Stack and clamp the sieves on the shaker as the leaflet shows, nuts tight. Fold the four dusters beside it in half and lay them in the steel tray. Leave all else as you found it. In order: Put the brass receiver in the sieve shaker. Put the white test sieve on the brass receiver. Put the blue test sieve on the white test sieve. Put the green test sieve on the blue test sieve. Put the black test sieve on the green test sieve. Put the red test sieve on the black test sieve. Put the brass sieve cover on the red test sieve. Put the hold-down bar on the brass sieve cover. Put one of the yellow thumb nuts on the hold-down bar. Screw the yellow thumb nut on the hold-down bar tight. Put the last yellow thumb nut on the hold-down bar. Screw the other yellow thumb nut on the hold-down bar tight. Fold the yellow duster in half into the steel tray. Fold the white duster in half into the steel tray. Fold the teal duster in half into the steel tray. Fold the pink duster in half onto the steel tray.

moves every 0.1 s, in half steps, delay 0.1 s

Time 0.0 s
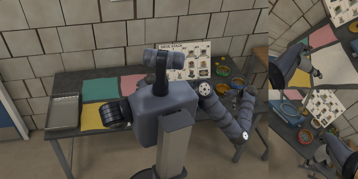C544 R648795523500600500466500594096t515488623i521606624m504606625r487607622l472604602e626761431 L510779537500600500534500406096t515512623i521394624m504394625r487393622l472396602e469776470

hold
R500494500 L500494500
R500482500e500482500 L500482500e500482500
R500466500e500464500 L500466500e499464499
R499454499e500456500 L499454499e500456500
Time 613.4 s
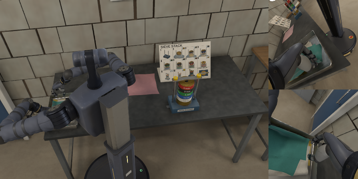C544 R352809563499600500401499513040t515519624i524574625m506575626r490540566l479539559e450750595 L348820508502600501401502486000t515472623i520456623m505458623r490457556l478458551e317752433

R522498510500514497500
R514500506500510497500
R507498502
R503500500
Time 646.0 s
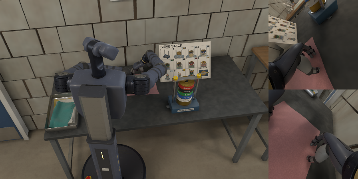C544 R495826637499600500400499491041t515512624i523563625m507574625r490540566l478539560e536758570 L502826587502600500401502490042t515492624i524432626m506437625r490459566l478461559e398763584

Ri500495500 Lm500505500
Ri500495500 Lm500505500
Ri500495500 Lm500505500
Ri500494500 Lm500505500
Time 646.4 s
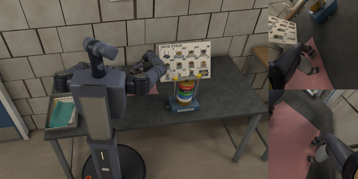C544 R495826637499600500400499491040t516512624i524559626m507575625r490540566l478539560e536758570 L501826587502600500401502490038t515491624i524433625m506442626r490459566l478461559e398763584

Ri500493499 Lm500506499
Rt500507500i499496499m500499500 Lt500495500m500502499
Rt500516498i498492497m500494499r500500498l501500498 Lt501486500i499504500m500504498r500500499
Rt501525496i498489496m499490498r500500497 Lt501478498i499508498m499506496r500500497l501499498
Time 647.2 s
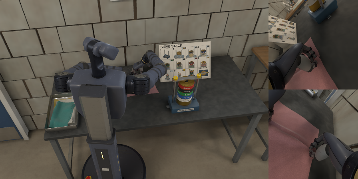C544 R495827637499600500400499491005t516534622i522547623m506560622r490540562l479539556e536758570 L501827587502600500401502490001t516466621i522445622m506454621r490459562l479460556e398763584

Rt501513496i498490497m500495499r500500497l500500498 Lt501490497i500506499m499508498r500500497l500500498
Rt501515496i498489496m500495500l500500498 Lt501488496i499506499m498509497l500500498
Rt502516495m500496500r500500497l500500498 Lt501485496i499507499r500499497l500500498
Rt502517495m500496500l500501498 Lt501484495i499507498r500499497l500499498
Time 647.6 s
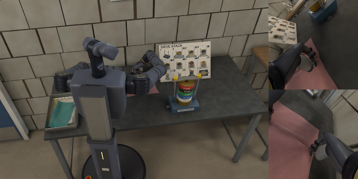C544 R495827637499600500400499491002t515534623i520546624m506555621r490540559l479539554e536758570 L501826587502600500401502490000t517467622i522448623m506457623r490459559l479460554e398763584

Rt502518494m500496499r500501498l500501498 Li499507498l500499498
Lt501483494i498508497r500499498
Rt502518494r500501499l500501499 Ll500499499
Rm500498500
Rt501508497i502498499m500506502r499500501l500500501 Lt500493498i501498500m501496500r500500501l500500501
Rt500489501i505521503m501521504r500498503l501499505 Lt499511502i502481503m502480503r500503503l500500503
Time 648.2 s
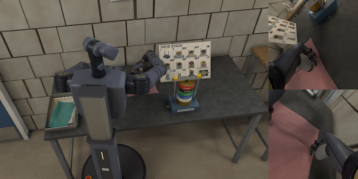C544 R495827637499600500400499491000t515534623i520547624m506553622r491541557l478541552e536758570 L502826587502600500401502490000t516467623i522449624m505457623r490458557l478458551e398763584

Rt500476502i503536502m500528504r500500505l500499504 Lt499523502i501469502m501462503r500501505l500502504
Rt500472502i502538500m500522502r500500505l500499503 Lt498527502i500471501m500468502
Ri500535498m500518500r500500504l500500502 Lt499524500i499471499m499475500r500500503l500501502
Rt500487499i499525496m500513499 Lt499517499i499479498m499480498r500500502l501500502
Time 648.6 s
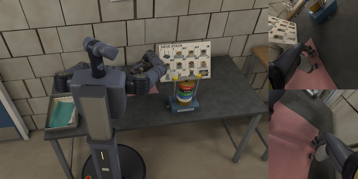C544 R495826637499600500400499491049t515514625i524577626m506579625r490540562l478540556e536758570 L501826587502600500401502490047t515486625i523422626m506424625r490459561l478460555e398763584

Rt500490499i499507499m500511499r500500502l500500502 Lt500514498i500484497m500482498r500500502
Rt500491499i500497501m500505500r500500502l500500502 Lr500500502l501500502
Rt500492499i501493502m500498500 Lt500503500i501502501m500498500r500500503l500501503
Rm500495500 Lt501488501i501511502m500508501r500500501l500501501
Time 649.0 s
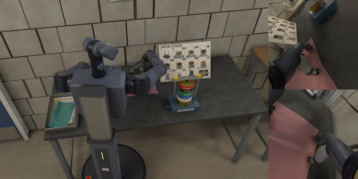C544 R495826637499600500400499491066t515508624i523589625m506590625r490540565l478540558e536758570 L502827587502600500401502490077t515497623i523404623m506406623r490460564l479460558e398763584

Rt500499500m500499500l501499501 Lt501478500i500516503m500514501r500500498l500500498
Rt500510500i500496500m500497500r500501499l501500500 Lt500497501i500507501m500503501r500500501l500500501
Rt501520500i499492500m500494500r500500497l501500498 Lt500496500i500504500m500501500
Rt501523499i499491500m500492500r500500498 Lt500494500i500504500m500502500r500500501l501500501
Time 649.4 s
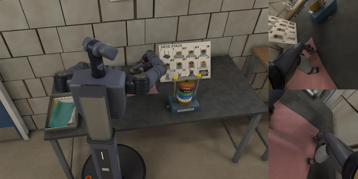C544 R495827637499600500400499491063t515508624i524584625m506588625r490540565l479539559e536758570 L501826587501600500401501490058t515489624i523417626m506415625r490460564l478461558e398763584

R500502500t501514500i500496500m500494500l500500499 L501502501t501496500i500503500m500503500
R496500498t500498500i500504500m500501500r500500501l500500501 L499500501t501500500i500498500m500500501r499500500l501500500
R497494500t500486500i501509500m500505500r500500502l500500502 L500494500t500504500i500494500m500496501r500500501l500500501
R500486500t500484500 L500488500t500505500
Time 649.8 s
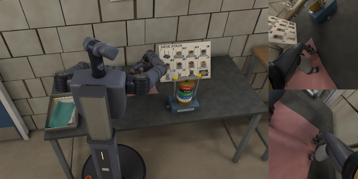C544 R495826637499600500400499491044t515521624i523579625m506582625r490540564l479539557e536758569 L501826587501600500400501490056t515488624i523419625m506416625r490460565l479461559e398763585

R500480500i500505500 L500482500
R500480500t500505500i500495500m500496500 L500480500t500495500i500505500m500505500
R500484500t500508500i500495500 L500484500i500505500
R500488500t500507500i500495500m500495500 L500488500
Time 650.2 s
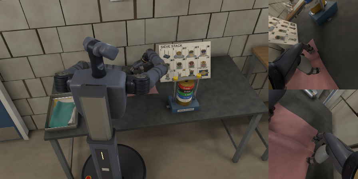C544 R495822637499600500400499491060t515510624i524584625m506585625r490540566l479539559e538757569 L501823587502600500401502490060t515490624i523416625m506415626r490460566l479461560e397761585

Rt500503500i500496500m500495500 Lt501500500
Rt500502500i500498500m500499500 Lt500495500i500503500m500503499r500500499l500500499
Rt500510500i500495500m500496500r500501499l500500499 Lt500498500m500503500r500501500l501500500
Rt500502500i500499500m500499500r499500500l500500501 Lt500494500i500503500m500504500r500500499l500500499
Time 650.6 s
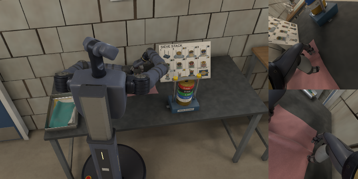C544 R495821637499600500400499491050t515515624i524579625m506580625r490540566l479539559e538756569 L501821587502600500401502490051t515486624i523420625m506420625r490460566l479461559e397761585

Rt500509499i500494499m500494499r500501499l500500499 Lt501486498i500508499m500508499r500500497l500500498
Rt500496500i500501500m500500501r500500501l500500501 Lt500501500i500501500m501501500r500500501l500500501
R500502500500498500500r500500501 L501500501t500504500r500500501l500500501
R499508496500492506500m500502501 L508500503502492496500t499508501
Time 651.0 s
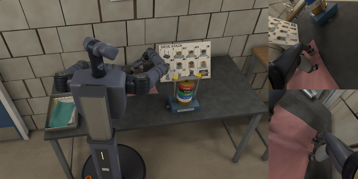C544 R495821637499600500400499490041t515520624i524576625m506577625r490540565l479539559e538756569 L501822587502600500401502490039t516479624i523424625m506425625r490460565l479461559e398761585

R499514493500486508500 L515500505502486493500m500498500
R499518496500488506500 L518504502500490494500
R496516498t500499500 L517508504
R490510498 L510512502
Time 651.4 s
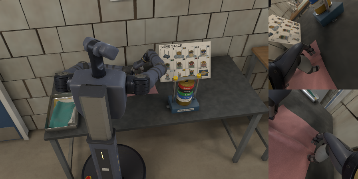C544 R495825636495600499402495483047t515516624i524578625m506578626r490540566l479539560e534759570 L505822588505600501402505483048t515485625i523422625m507422625r490460566l479461560e399763584

R482504498 L503514500
R479500497 L499512499
R478500496 L499510499
R482502498 L500510500
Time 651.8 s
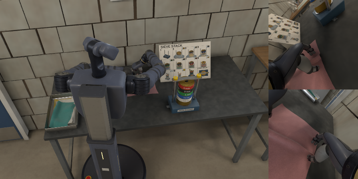C544 R491825636495600499402495483048t515515624i524578625m506578626r490540566l479539560e534759570 L505825588505600501402506483048t515485625i523422625m507422625r490460566l479461560e400764583

R487502498 L500508500
R493504498 L500506500
R497506500 L500508500
R500506500
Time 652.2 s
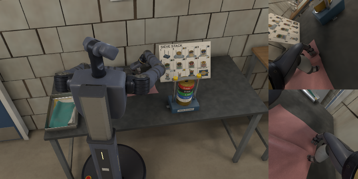C544 R489826635495600499402495483048t515515624i524578625m506578626r490540566l479539560e533760570 L506826588505600501402505483048t515485625i523422625m507422625r490460566l479461560e400765583

R500506500
Lt501499500
hold
Rt500502501
hold
Rt500505500i500496500m500495499 Lt501495500i500504500m500504500
R499506501t500506500i500495500m500494500 Li500505500m500505500
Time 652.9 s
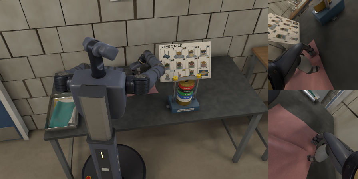C544 R489826635495600500402495483048t515515625i524578625m506578625r490540566l479539560e533760570 L506826588505600501402505483048t515485624i523423625m506422625r490460566l479461560e401765583

R494506500i500495500 L499506501i500505500m500505500
R493506498t500501500i500495500m500495500 Lt500495500i500505500m500505500
R493506498i500495500m500495500 Lt500495500i500505500m500505500
Rt500501499i500495500m500495500 Li500505500m500505500
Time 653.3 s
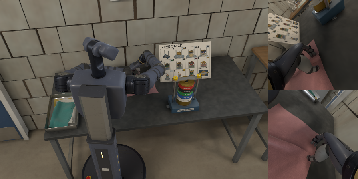C544 R488826635496600500402496483043t515512625i524571625m506570625r490540566l479539560e533760570 L505826588505600501402505483040t515484625i523429625m506429625r490460566l479461560e400765583

Ri500495500m500495500 Lt500494500i500505500m500505500
R497506500i500495500m500495500 Li500505500m500505500
Rt500503500i500495500m500495500 Lt500497500i500505500m500505500
Ri500495500m500495500 Lt500498500i500505500m500505500
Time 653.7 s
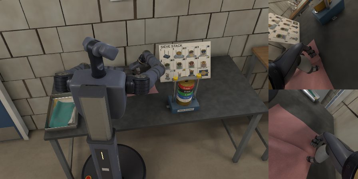C544 R487826635495600500402495483039t515510624i524565625m506564625r490540566l479539560e533760570 L505826588505600501402505483033t515484625i523435626m506435625r490460566l479461560e400765583

Rt500503500i500495500m500495500 Li500505500m500505500
Ri500495500m500495500 Li500505500m500505500
Ri500495500m500495500 Li500506500m500505500
Ri500495500m500495500 Li500506500m500505500
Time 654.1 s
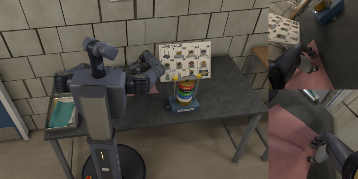C544 R487826635495600500402495483033t515510624i524559625m506558626r490540566l479539560e533760570 L505826588505600501402505483028t515484625i523441626m506441625r490460566l479461560e400765583

Ri500495500m500495500 Li500506500m500505500
Ri500495500m500495500 Li500506500m500505500
Ri500494500m500494500 Li500506500m500505500
Ri500494499m500494499 Li500507499m500505500
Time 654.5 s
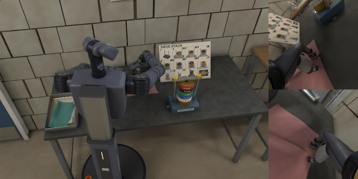C544 R487826635495600500402495483027t515510624i524553626m506552626r490540566l479539560e533760570 L505826588505600501402505483022t515484625i524448626m506447626r490460566l479461560e400765583

Ri500494498m500494499 Lm500506500
Rt500513499i499496498m500497498r500500499l500500499 Lt501492499i500502499m500501499
Rt501522498i498495498m499495497r500500497l500500498 Lt501482497i499504498m499504497r500500499l500500499
Rt500507500i500499500m500500501r500501500l501500500 Lt502473495i497508497m499507495r500500497l501500497
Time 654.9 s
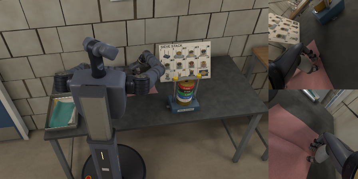C544 R487826635495600500402495483015t515517624i523546624m506546624r490540565l478539559e533760570 L505826588505600501402505483014t515482625i524453624m506451624r490460566l478461560e400765583

Rt500511499i499499500m500497500r500501500l501500500 Lt502471493i496510496m499509495
Rt501517497i499495499m500494498r500501498l500500498 Lt502478494m499507497r500500497
Rt501524494i497491496m499490494l500500497 Lt502485495m499506498r500500497l501500497
Rt502522494i497491496r500500497 Li499508496
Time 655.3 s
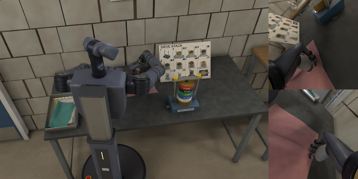C544 R487826635495600499402495483000t516531622i522542622m506541622r490541563l479540557e533760570 L505827588505600501402505483000t515465622i520456623m505458621r490460562l479461556e400765583

Rt501516495i498495498m499496497r500500497l501501498 Lm500505498r500500497
Rt502514496l501501498 Lt502484495r500500497l500500498
Rr500500497l501501498 Ll500500498
Rt502514496r500500497l500500498 Lr500499498l500499498
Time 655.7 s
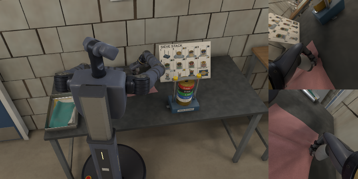C544 R487826635495600499402495483000t515535622i522543623m505538620r490541560l479540554e533760570 L505827588505600501402505483000t515465623i518456623m505459622r491460559l479461553e400765583

Rl500500498 Lr499499498
Rr500501497l500500498 Ll500499499
Rt502514495l500501498 Lr499499499l500499499
hold
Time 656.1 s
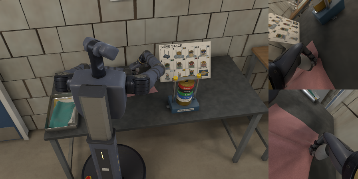C544 R487826635495600499402495483000t515535622i522543623m505538620r490542557l479541552e533760570 L505826588505600501402505483000t515465623i518456623m505459622r490459557l479459552e400765583

Rr499501499 Lr500498499l500499499
Rt502513496
R500504500499500499500t501510497i500500499m501504501r500500501l500500501 L500502500500500503500t502488497i502505498m500499500r500500501l500500501
R503504500500500497500t501505500i501507501m502513503r500499504l501498505 Lt501495500i504497501m501490502r500501504l500501503
R504504502t500494502i502517503m502522505r500500506 Lt501505501i504483502m501479503r500501506l500501505
R506502500t499498502i501512502m501515504r500499505l501498507 Lt500501501i503487501m501486502r500501505l500501504
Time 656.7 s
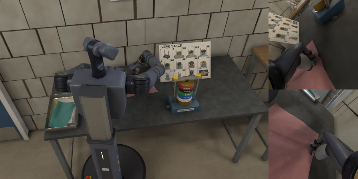C544 R488826635496600499402496483000t516537622i524548624m506544621r490541559l479540554e533760570 L505826588504600501402504483000t515464623i521454624m506454623r490459559l478459553e401765583

Rt499488503i501514501m500518503 L499504499t500511501i503477500m500483501
R506504500t499492502i499506500m499509501r500500502l500500503 Lt500506501i502485500m500495500r500500502l500500502
R507506502t499482501i499512500m499518501r500500502 Lt501516501i501479499m500489501r500500502
R507506502t499490501i499503500m499510501r500500502 Lt501513502i500494501m500496501r500500502l501500502
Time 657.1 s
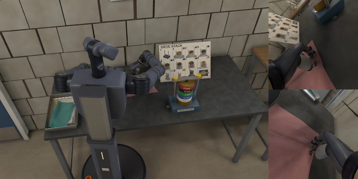C544 R488826635496600499402496483015t515532624i524562625m506562625r490541563l479539559e533760570 L505826588504600501401504483018t515468623i524432624m506436625r490459563l478460557e401765583

R506504500t499481500i500510500m499516500 L497504500t501522501i499493501m500488501r500500502
R508504500t499485501i500503500m500503500r500499501 Lt501518500i499502501m500495500r500500502
R510506502t500477499i500511500m501507500r500499501 Lt501526499i500493501m500488500l500500501
R510506502t500483500i500505500m501499501 Lt501518499i500499500m500497499l500501501
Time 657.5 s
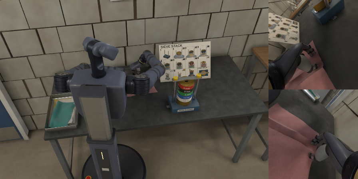C544 R489826635496600499402496483036t514522624i524571626m506576625r490540565l479539560e533760570 L505826588504600501401504483040t515481624i523426625m506426626r490459565l479460558e401765583

R510506502t500475498i500512500m500508500r500500501 L494506500t501523498i500491500m500490500
R511504501i500507500m500505500 Lt501518498
R511506501t501473497i500514500m500515500 Lt501524497i500486500m500486500
R508504500t501483498i500507500m500511500 L497504500t501515498i500492500m500493500
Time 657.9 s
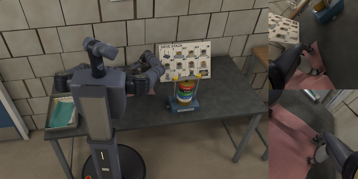C544 R490826635496600499402496483063t515503623i523581626m506581625r490540566l479539560e533760570 L505826588504600501401504483068t516500623i524417625m506416626r490459566l478461559e400765583

R506500500t501477496i500515499m500519499 L497500500t501517497i500489500m500489500
R503494500t500487497i500509499m500511499e505490503 L499494501t500508499
R500486500t500498500i500507500m500506500 L500486500t499499501
R500480500t499514504i500494500m500494500 L500480500t499486504i500504500m500505500
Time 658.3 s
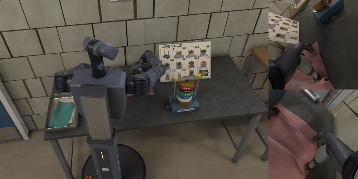C544 R491826635496600499402496483096t516481620i524596625m506599625r490540566l479539560e534758570 L504826588504600501401504483096t516518620i524405626m506405626r490459566l478461559e400764584

R500478500t499525505i500491501m500487501 L500478500t499477504i500511500m500511500e500482508
R500478500i500489500m500487500 L500478500t499480503
R500480500t500515501i500495500m500495500 L500480500t500486501i500504500m500505500
R500484500t500503500i500497500m500496500 L500484500t500499500
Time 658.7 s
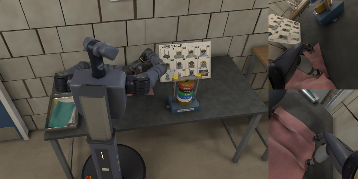C544 R491821635496600499402496483067t515504625i524586626m506586625r490540566l479539560e536756570 L505821588504600501402504483066t515496625i524415626m506414626r490459566l478461559e399761585

Rt500502500i500499500 L500490500t500494500i500504500m500505499r500500499l501500499
Rt500499500m500499500 Lt500498500i500502500m500501500r500501500l501500500
R500500500t500506500i500496500m500497500r500500499l500500499 Lt500493500i500503500m500504499r500500499
Rt500502500i500499500m501500500r499500500l500499500 Lt500500499i500499499m500498500r500500501l500500501
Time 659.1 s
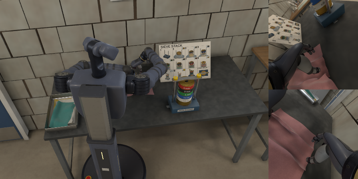C544 R491820635496600499402496483063t515507625i523585626m506585625r490540566l479539560e536756570 L504819588504600501402504483059t515491625i524417626m506417625r490460566l479461559e399761585

Rt500506500i500497500m500497500r500500499l500500499 Li500499500
Rt500499500i500502500m500501500r500500501l500500501
R497498500t500503500i500496500m500496500 L499500499t500496500i500505500m500504500
R490498498t500510500i500488500m500488500 L489498497t500487500i500512500m500512500
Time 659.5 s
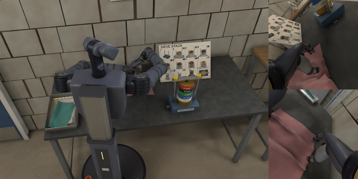C544 R491820635496600499402496483057t515511625i524583626m506583625r490540566l478539559e536756570 L504819588504600501402504483060t515491624i524416626m506416625r490460566l479461560e399761585

R482496495500502500500t500511500i500488500 L475498496500500503500i500512500
R472496490500504497500t500511500i500488500m500488500 L462496497500502503500t500489500i500512500m500512500
R465496491t500511500i500488500m500488500 L455494495t500491500i500512500m500512500
R462496491t500511500i500494500m500495500 L451496493499502501500t500491500i500510500m500511500
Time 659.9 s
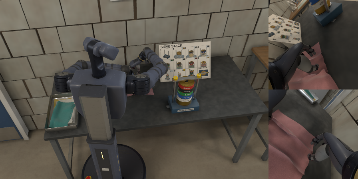C544 R487819634497600499401497484032t515522625i524569626m506570625r490540567l478539560e537756570 L498819587503600501401503484033t515478624i524430625m506430625r490460566l479461560e392760586

R459498491500502500500t500504500i500494500m500494500 L451498493499502501500t500491500i500505500m500505500
R461500492t500505500 L452500495t500497500i500503500m500503500
R462502494t500505498i500495499m500496499r500500499l501500499 L452502495t500497500
R464506492t500503500i500499500m500499500e490500504 L451506493t500497499i500504499m500504499r500500499l500500499
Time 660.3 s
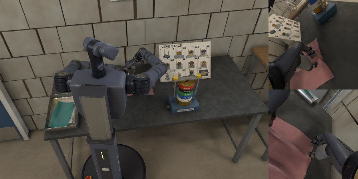C544 R478818633497600500401497485017t515530625i524562626m507562626r490540567l478539560e535757570 L488818586503600500401503485016t515469624i524438626m506438625r490460566l479461560e382760586

R465510494t500501500e487498506 L452508492t500498500i500501500m500501500l501500500
R469512496 L459512494l501500500
R476516497 L469516496l500500501
R487516498 L480518499i500499500m500499500
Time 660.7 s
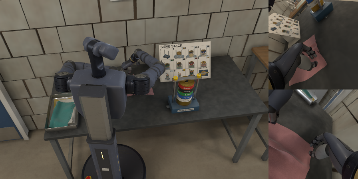C544 R471821631498600499401497485014t515532625i524561626m507562625r490540566l479539559e532758572 L478821584503600500401503485013t515467624i524439626m506439625r490460566l479461560e373761584

R493514498 L490516498
L496510498
hold
Ll500500499
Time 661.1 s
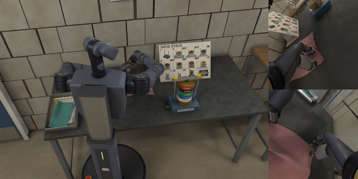C544 R469823631497600499401497485014t515532625i524561626m507562626r490540566l479539559e531759572 L476823584503600500401503485014t515468624i524439625m506439625r490460566l478461560e372762584

hold
hold
Lr500500501
hold
R501500499
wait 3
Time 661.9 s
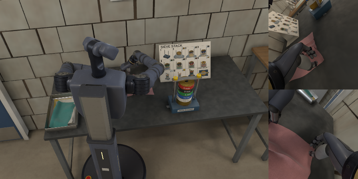C544 R469823631497600500401497485014t515532625i524561626m507562626r490540566l479539559e531759571 L476823584502600500401502485014t515468624i524439625m506439625r490460566l478461559e372762584

R500508500 L500508500
R500514500t500499500i500502500m500501500 L500514500t500502500i500499500m500498500e503502500
R500514500 L499516499e503500500
R500512500 L500512500e501504499
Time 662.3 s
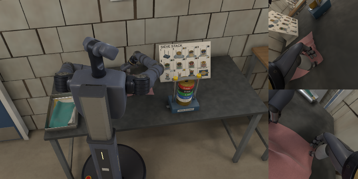C544 R470825631497600500401497485016t515531625i524562626m507562626r490540566l479539559e530760571 L476826584502600500401502485016t515469624i524438625m506437625r490460566l478461559e372762584

R500510500 L500508500i500499500
hold
R496506498 L494506500
R493506498 L492506500
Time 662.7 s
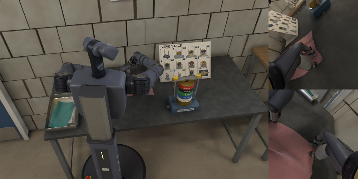C544 R469826631497600500401497485017t515531625i524563626m507563626r490540566l479539559e530760571 L476826584503600500401503485017t515469624i524437625m506437625r490460566l478461559e372763583

R486506496 L486504499
R480506496 L480504499
R475506496t500504499 L473504497t500503501i500501500
R469506496 L469504496
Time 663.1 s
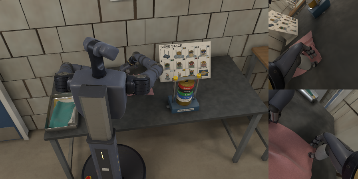C544 R467826631498600500401498486024t515524626i524563626m507563626r490540566l479539559e529760572 L472826583503600500401503485016t515467624i524436626m506437625r490460566l478461559e368763583

R465506494t501509498 L466504495t500504501i500502499
R465506494t501510498 L466506495
R465506494t501511498 L466506495t500505501i499502499
R465506494t501511498 L463504495
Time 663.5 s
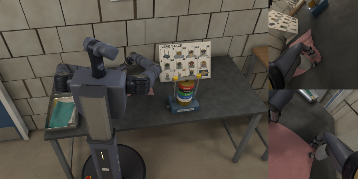C544 R461826630498600500401498485021t515527625i524563626m507563626r490540566l479539559e526761573 L467826583503600500401503485013t515466624i524438625m506437625r490460566l478461559e364762581

R464506492 L463504495t499507502i500499501
R464506492t501510498 L463504495t499508502
R464506492t501509498 L463504495
R465504494500500500500t501508498e484498506 L465506494t499508502
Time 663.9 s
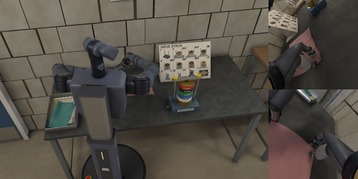C544 R453826629498600500401498486017t515531624i524563626m507563625r490540566l479539559e522762574 L459826581503600500401503485015t515467624i524437626m506437625r490460566l478461559e355761578

R464504492e483496508 L466506495t499508501
R465504494 L463506495t500509501
R468502497t500502499 L465506497t500510501
R469502496t500502499 L469504496
